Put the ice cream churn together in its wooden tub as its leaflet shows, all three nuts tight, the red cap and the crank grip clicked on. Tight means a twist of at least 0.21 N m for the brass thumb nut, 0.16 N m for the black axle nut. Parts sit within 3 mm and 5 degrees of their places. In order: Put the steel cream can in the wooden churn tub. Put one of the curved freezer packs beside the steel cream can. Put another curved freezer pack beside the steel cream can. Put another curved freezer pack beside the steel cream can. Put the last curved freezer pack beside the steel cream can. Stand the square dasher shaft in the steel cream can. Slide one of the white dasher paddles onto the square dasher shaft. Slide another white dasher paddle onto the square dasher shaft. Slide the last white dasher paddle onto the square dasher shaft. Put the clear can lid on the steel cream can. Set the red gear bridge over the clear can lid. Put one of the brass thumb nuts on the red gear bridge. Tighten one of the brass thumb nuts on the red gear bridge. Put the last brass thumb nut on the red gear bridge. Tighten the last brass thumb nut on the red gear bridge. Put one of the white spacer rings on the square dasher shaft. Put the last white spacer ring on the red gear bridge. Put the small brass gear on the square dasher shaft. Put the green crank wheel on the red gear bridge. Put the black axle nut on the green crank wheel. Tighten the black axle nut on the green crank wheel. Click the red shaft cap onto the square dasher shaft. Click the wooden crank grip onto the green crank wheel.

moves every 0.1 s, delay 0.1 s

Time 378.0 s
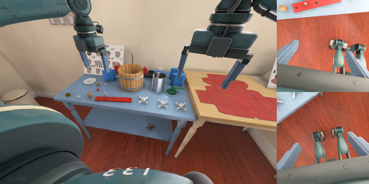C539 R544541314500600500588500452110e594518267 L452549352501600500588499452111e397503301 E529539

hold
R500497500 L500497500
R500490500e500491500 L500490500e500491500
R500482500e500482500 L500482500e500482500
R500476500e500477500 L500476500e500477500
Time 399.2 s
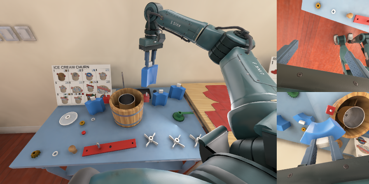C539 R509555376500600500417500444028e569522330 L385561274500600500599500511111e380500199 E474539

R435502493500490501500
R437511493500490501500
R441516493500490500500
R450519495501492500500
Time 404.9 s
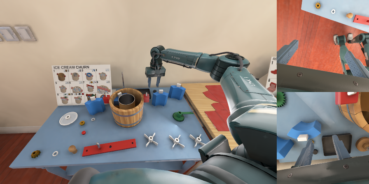C539 R525597384499600500401499486045e577539330 L385561274500600500599500511111e379500199 E474539

R532510507500511500500
R520507505500507500500
R510503502500504500500
hold
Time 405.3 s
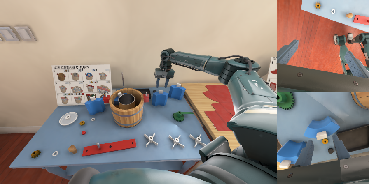C539 R538601387500600500400500501045e584541327 L385561274500600500599500511111e379500199 E474539

R500500500
hold
hold
R500505500500499499500
R499511500500498499500
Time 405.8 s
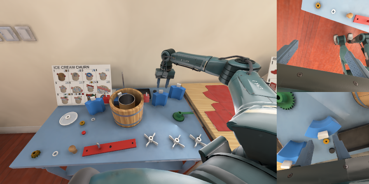C539 R538601387500600500400500501045e584541327 L385561274500600500599500511111e380500199 E474539

R499519500500498500500e498501502
R500523500500498500500e498503501
R500518500e498505501
R500511500500500500472e500505499
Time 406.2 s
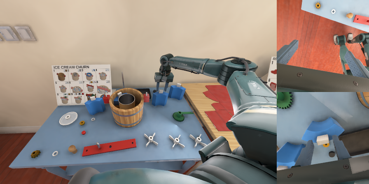C539 R538609387501600500400501498045e583541327 L385560274500600500599500511111e380499199 E474539

R500504500
hold
hold
hold
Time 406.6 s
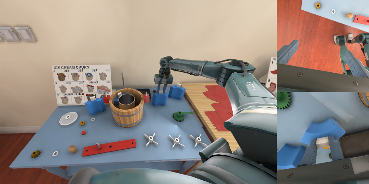C539 R538611387500600500400500498028e583543328 L385561274500600500599500511111e380500199 E474539

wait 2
R499494501
R496486502500501500500
R489469503500504500500
R483453504500506500500
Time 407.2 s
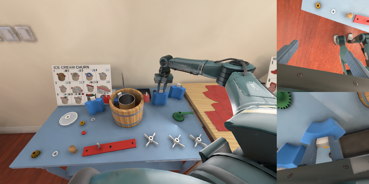C539 R537609387500600500400500499028e582542328 L385561274500600500599500511111e379500199 E474539

R475444506501509500500
R469443506501512500500
R465444504500514500500
R464445501500515501500
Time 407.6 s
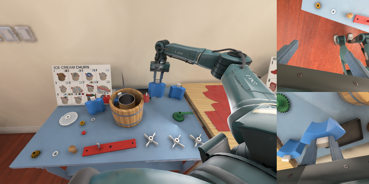C539 R528588389501600500401501512028e575535331 L385561274500600500599500511111e379500199 E474539

R462451495500517501500
R460458489500519500500
R457471481500521500500
R456483473500523500500
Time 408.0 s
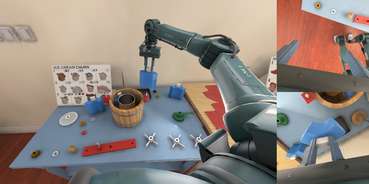C539 R511567388500600500407500537028e562526333 L385561274500600500599500511111e379500199 E474539

R462495470500521500500e489493500
R470503472500517500500e493496500
R480507479500512500500e497499500
R488507486499508500500
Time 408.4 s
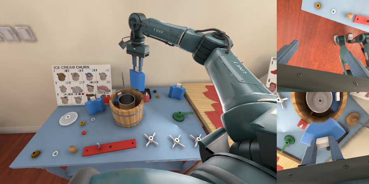C539 R495564376500600501422500563028e556523333 L385561274500600500599500511111e380500199 E474539

R495504493
hold
hold
R500505501
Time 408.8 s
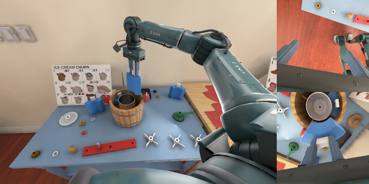C539 R492566372500600500427500568028e556524333 L385561274500600500599500511111e380500199 E474539

R500511501501500500500
R501513501
R501512500
R500515500
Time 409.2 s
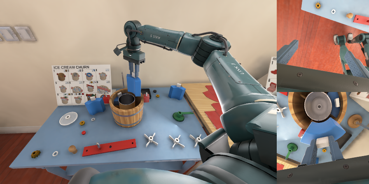C539 R492570373500600501427499568028e557525334 L385561274500600500599500511111e380500199 E474539

R500520500
R500526500
R500528500
R500524500
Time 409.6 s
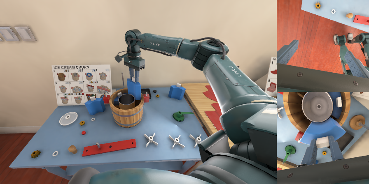C539 R492579373500600501427499568028e558529334 L385561274500600500599500511111e380500199 E474539

R500517500
R501515500
R500518500
R500524500
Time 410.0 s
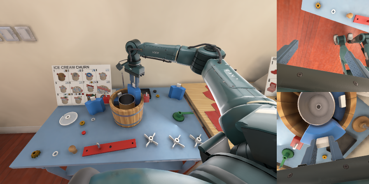C539 R492588372500600501426499568028e558533335 L385561274500600500599500511111e380500199 E474539

R500529501
R501532501
R500529501
R500520501
